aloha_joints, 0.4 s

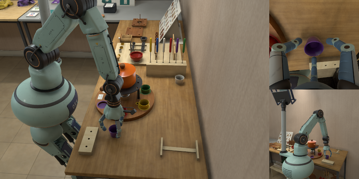R joints 22 33 127 -15 15 112, 325 -171 38, -5 -10 -99, -50 -86 11, 76, tips 0 -46 147, 39 23 147, -40 23 147. Torso joints 298. Base. Camera 518 -928 882, -9 78 -62, 100 9 -3
[0.387, 0.576, 2.217, -0.260, 0.269, 1.963, 0.53, 0.000, -0.046, 0.147, 0.039, 0.023, 0.147, -0.040, 0.023, 0.147, 0.298, 0.000, 0.000, 0.000]

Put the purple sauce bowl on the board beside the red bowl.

[0.387, 0.583, 2.215, -0.264, 0.265, 1.967, 0.48, 0.000, -0.040, 0.147, 0.034, 0.020, 0.147, -0.035, 0.020, 0.147, 0.298, 0.000, 0.000, 0.000]
